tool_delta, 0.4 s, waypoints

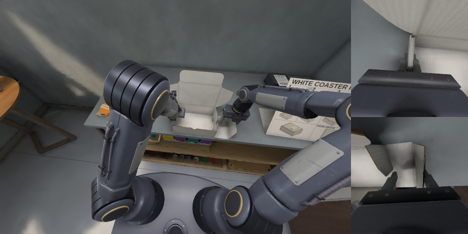R 283 591 383, -9 100 2, 99 9 -15, 68. L 0 612 460, 7 85 52, 99 0 -14, 10. Base. Head 7 54. Camera 636, 0 81 58, 100 0 0

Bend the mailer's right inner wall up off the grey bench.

R498492527500500500500 L495500511500503500499 B500500500 E501500
